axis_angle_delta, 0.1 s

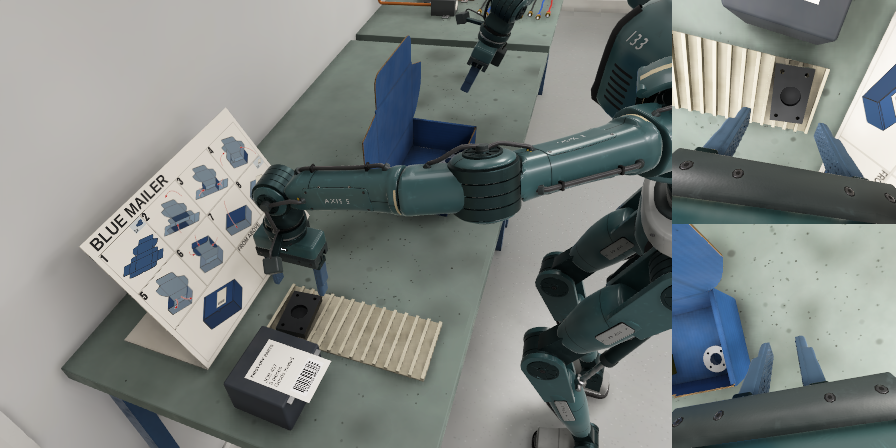R 439 -212 139, 37 -1 -93, -2 -100 0, 28. L 570 472 94, 0 -1 -100, 100 1 0, 78. Base. Camera 195 972 773, 37 -65 -67, -91 -40 -11

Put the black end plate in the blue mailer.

right position: 0.0 0.0 0.0
left position: 0.6 1.3 -0.2; rotation: 0.15 -0.10 0.98 3.2
